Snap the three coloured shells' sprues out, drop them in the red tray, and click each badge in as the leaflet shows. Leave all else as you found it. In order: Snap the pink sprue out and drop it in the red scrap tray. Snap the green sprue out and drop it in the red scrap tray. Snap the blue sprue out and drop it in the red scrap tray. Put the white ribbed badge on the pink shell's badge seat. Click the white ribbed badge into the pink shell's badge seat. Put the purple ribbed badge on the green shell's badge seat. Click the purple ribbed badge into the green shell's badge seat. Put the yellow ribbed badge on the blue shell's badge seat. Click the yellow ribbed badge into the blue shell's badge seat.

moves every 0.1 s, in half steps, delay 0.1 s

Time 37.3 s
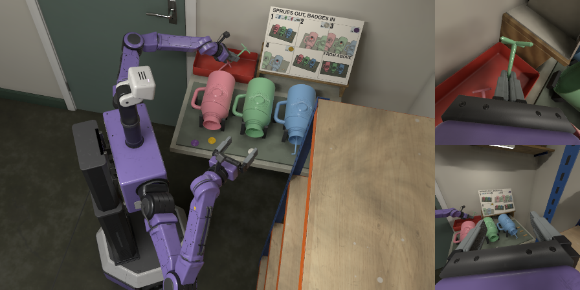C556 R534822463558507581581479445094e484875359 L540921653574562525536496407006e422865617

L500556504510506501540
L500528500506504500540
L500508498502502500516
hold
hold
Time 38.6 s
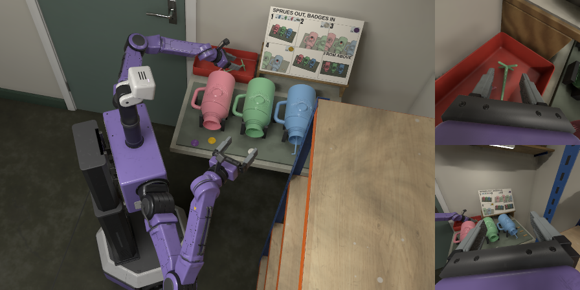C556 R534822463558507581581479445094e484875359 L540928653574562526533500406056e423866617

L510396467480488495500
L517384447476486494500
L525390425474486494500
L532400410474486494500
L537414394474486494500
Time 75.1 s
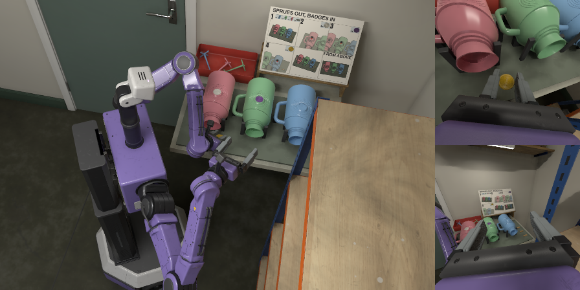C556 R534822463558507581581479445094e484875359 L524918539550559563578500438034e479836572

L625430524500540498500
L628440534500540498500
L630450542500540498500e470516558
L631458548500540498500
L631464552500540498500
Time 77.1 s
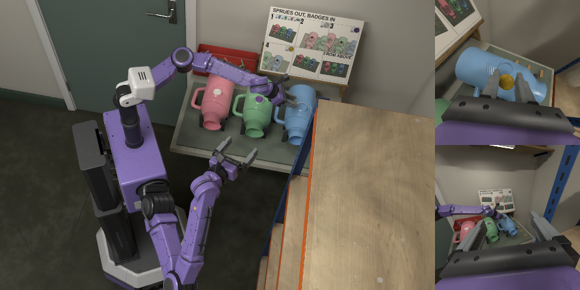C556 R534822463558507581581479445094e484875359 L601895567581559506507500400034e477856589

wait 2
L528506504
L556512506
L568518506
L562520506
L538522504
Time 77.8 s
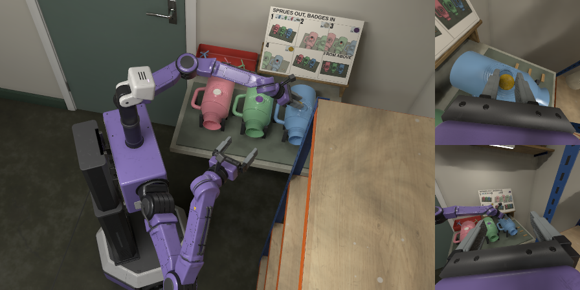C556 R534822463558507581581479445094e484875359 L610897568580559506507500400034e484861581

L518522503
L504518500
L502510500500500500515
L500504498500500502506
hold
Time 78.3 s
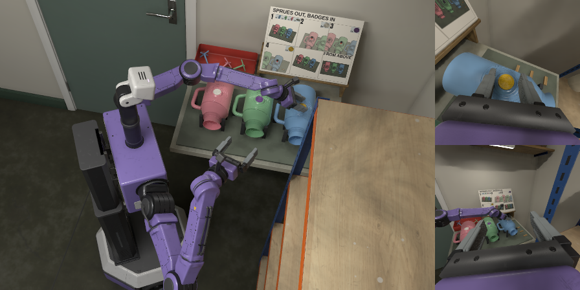C556 R534822463558507581581479445094e484875359 L613901568581559506507500400044e486863578

hold
hold
L500500500
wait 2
L500492500500500500504
L500484500
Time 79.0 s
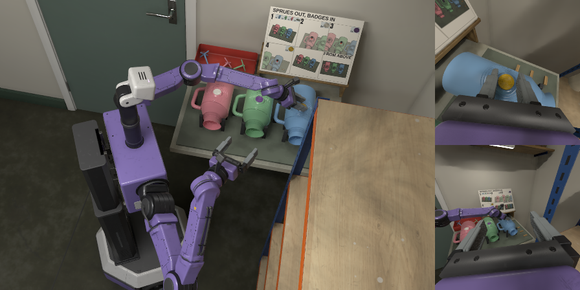C556 R534822463558507581581479445094e484875359 L613900568580559506507500400044e486863578

L502484500
hold
L500496500
hold
L500498502500500498468
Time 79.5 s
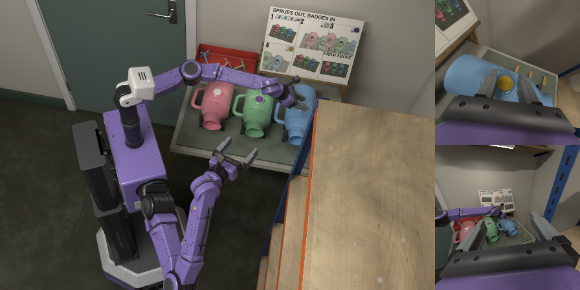C556 R534822463558507581581479445094e484875359 L613899568580559506507500400044e486862578

hold
hold
hold
L500502500
L500506500
L500512500
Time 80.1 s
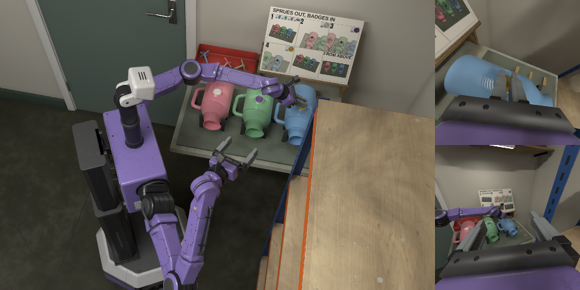C556 R534822463558507581581479445094e484875359 L613899568581559506507500400012e486863578

L502518500
L504522500
hold
L502516500
hold
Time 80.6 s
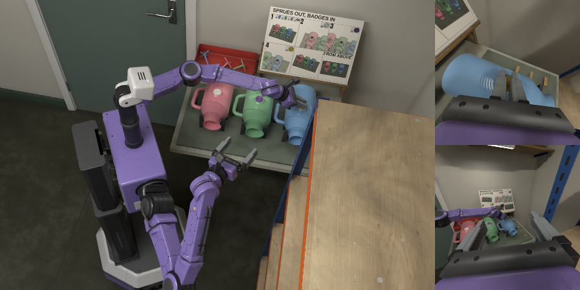C556 R534821463558507581581479445094e484875359 L613900568581558506507500400012e486864578

hold
L478480501498500504540
L452446497498500504540
L430412496500500502540
L414396495500500500528
L412394494
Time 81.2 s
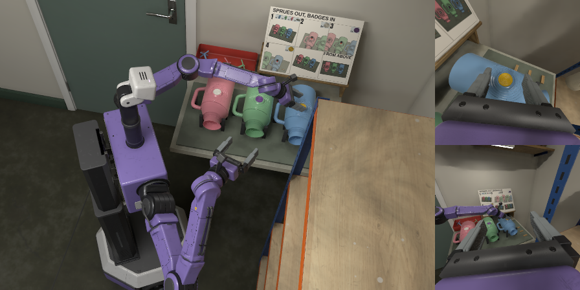C556 R534822463558507581581479445094e484875359 L604889568581558506507500400080e479855586

L418400493
L434414496500500502500
L450432497
L468456498
L484476499
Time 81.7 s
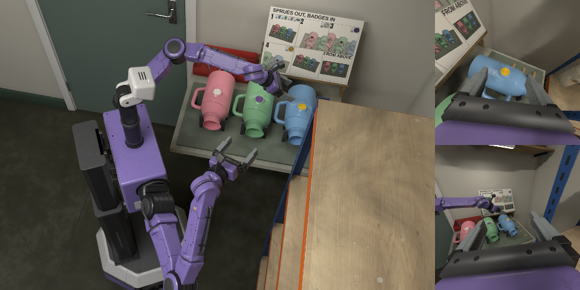C556 R534822463558507581581479445094e484875359 L592873567581559506507500400080e468845593

hold
hold
hold
hold
hold
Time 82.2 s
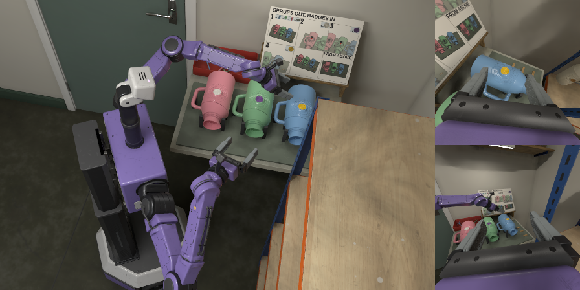C556 R534822463558507581581479445094e484875359 L591872567581559506507500400080e468844593

hold
hold
hold
hold
hold
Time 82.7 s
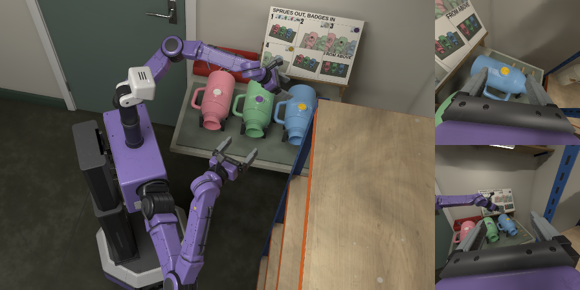C556 R534822463558507581581479445094e484875359 L591872567581559506507500400080e468844593

done
